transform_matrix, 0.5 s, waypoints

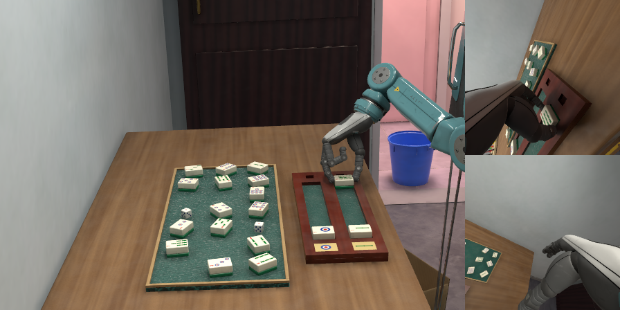R 470 24 1391, 0 0 -100, 100 0 0, 96, tips 15 -12 123, 21 106 124, 4 106 125. L 353 167 835, -15 38 -91, -94 -33 1, 23, tips 15 -20 124, 15 -70 125, 7 -45 62. Base. Camera 33 1584 1424, 35 -87 -35, -93 -36 -5
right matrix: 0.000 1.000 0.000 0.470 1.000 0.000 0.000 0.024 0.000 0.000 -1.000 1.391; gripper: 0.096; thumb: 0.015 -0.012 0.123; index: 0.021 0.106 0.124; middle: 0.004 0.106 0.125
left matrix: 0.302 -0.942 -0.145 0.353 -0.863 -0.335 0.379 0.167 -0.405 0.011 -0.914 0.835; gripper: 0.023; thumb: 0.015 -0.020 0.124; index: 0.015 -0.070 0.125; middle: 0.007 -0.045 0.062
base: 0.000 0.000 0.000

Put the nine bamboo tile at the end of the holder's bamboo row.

right matrix: 0.000 1.000 0.000 0.469 1.000 0.000 0.000 0.025 0.000 0.000 -1.000 1.391
left matrix: 0.311 -0.940 -0.141 0.355 -0.859 -0.341 0.381 0.165 -0.406 0.003 -0.914 0.838; gripper: 0.029; thumb: 0.015 -0.015 0.124; index: 0.015 -0.076 0.126; middle: 0.007 -0.044 0.063
base: 0.000 -0.001 0.000
